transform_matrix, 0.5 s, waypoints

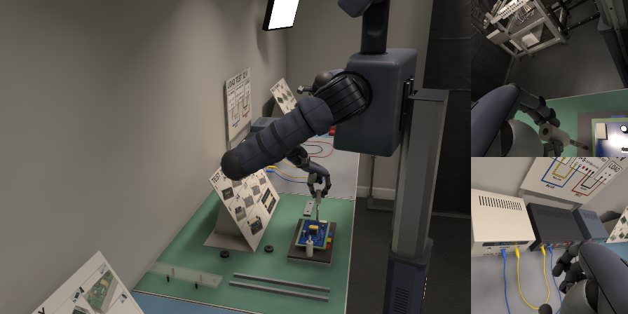R 410 -359 312, 1 0 -100, 88 -48 1, 24, tips 16 20 106, 16 74 107, 6 43 74, -10 40 66, -21 39 59. L 221 -57 146, 0 -1 -100, 72 70 -1, 14, tips 15 -32 125, 23 -61 125, 6 -61 125, -10 -43 56, -22 -41 51. Base. Camera -250 1221 822, 50 -78 -36, -85 -53 -5
right matrix: 0.482 0.876 0.007 0.410 0.876 -0.482 0.002 -0.359 0.005 0.005 -1.000 0.312; gripper: 0.024; thumb: 0.016 0.020 0.106; index: 0.016 0.074 0.107; middle: 0.006 0.043 0.074; ring: -0.010 0.040 0.066; little: -0.021 0.039 0.059
left matrix: -0.695 0.719 0.000 0.221 0.719 0.695 -0.010 -0.057 -0.008 -0.007 -1.000 0.146; gripper: 0.014; thumb: 0.015 -0.032 0.125; index: 0.023 -0.061 0.125; middle: 0.006 -0.061 0.125; ring: -0.010 -0.043 0.056; little: -0.022 -0.041 0.051
base: 0.000 0.000 0.000

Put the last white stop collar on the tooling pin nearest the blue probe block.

right little: -0.021 0.040 0.059
left matrix: -0.695 0.718 -0.018 0.221 0.718 0.696 -0.003 -0.053 0.010 -0.015 -1.000 0.138; gripper: 0.001; thumb: 0.015 -0.044 0.121; index: 0.023 -0.054 0.123; middle: 0.006 -0.056 0.123; little: -0.021 -0.041 0.051
